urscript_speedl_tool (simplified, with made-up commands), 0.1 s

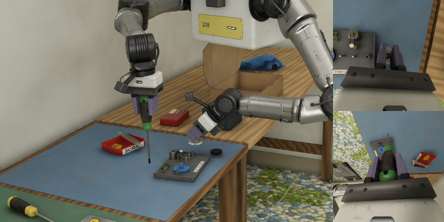R -81 473 1456, 2 100 4, -93 0 38, 33. L 56 641 1680, -64 71 31, 43 0 90, 13. Base. Camera 707, -2 31 95, 100 5 0

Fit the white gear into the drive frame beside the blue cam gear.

right: speedl(in_tool([0.000, 0.000, 0.000, 0.00, 0.00, 0.00]), a=5)
right: rq_move(255)
left: speedl(in_tool([0.000, -0.214, -0.024, 0.26, 0.01, -0.27]), a=5)
left: rq_move(231)
set_base([0.000, 0.000, 0.00])
